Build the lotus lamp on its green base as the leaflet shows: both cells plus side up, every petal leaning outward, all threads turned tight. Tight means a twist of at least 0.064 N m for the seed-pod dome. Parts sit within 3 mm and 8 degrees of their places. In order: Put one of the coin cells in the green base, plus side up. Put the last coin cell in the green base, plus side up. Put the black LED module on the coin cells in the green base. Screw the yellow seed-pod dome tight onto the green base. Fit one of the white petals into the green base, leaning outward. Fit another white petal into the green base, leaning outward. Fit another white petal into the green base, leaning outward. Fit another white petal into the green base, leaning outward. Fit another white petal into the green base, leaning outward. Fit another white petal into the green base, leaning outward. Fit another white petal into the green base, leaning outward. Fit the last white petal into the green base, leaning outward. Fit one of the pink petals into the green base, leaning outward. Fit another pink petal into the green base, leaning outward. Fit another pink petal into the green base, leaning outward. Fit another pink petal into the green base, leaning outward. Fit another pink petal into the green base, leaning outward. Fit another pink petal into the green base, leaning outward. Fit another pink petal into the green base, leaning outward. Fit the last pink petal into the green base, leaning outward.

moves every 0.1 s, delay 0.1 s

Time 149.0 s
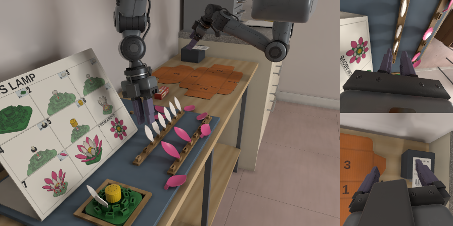C528 R526603641452579539520467592094e621594575 L482611437516596478589476461023e490475431

L501507498
L503513497
L504515498
L503512499500499500500
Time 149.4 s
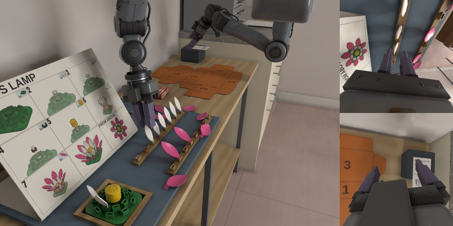C528 R526603641452579539520467592094e621594575 L482614436517596478589476461023e489477430

L501507499
hold
hold
L500500500500500500477
hold
